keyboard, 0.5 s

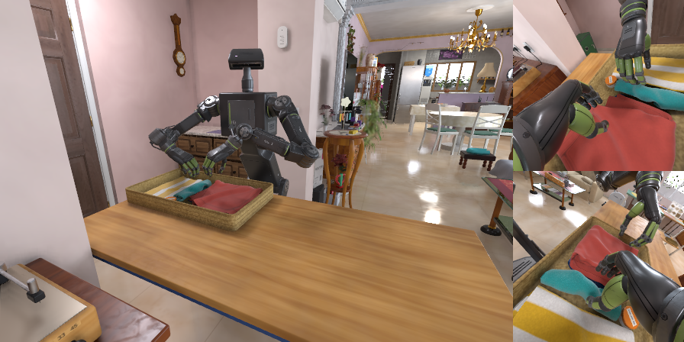R -323 379 1168, 17 96 20, 90 -7 -42, 56, tips 15 11 125, 21 83 125, 4 82 125, -13 83 121, -28 85 109. L -188 340 1059, -18 96 20, 90 8 43, 37, tips 15 -21 124, 21 -73 125, 4 -73 125, -12 -74 122, -28 -75 109. Base. Camera 1295, 0 31 95, 100 1 0

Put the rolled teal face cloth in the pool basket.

R> a4 r14 i1 z2 thumb 0 -3 0 index 0 2 -1 middle 0 4 0 ring 0 2 0 little 0 2 -1 L> d2 r4 s1 z2 thumb 0 3 0 index 0 -3 0 middle 0 -4 0 ring 0 -3 0 little 0 -3 0
